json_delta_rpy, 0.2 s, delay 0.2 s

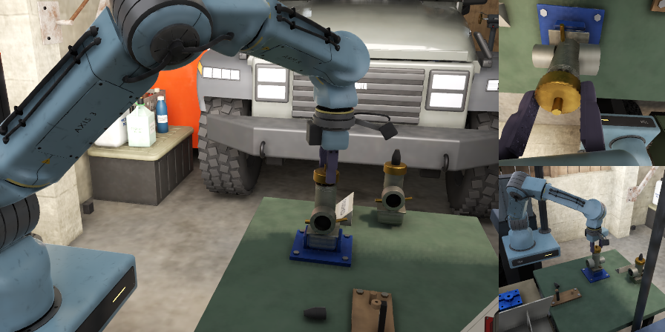R 547 252 1009, 0 0 -100, 30 -96 0, 45. Camera 583 -531 1300, -21 92 -34, 97 23 0

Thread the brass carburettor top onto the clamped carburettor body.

{"arm": {"position": {"x": 0.9, "y": 0.1, "z": -3.9}, "grip": 0.49}}
